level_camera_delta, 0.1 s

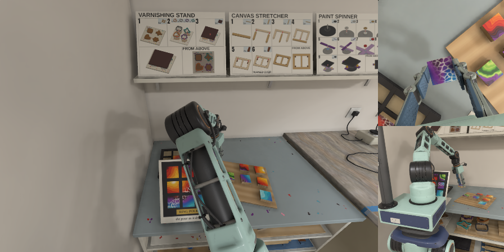R 164 608 667, 20 95 23, 80 -3 -60, 51. Base. Camera 1584, 0 52 85, 100 0 0

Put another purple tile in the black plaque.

R480498508500469499490 B500500500
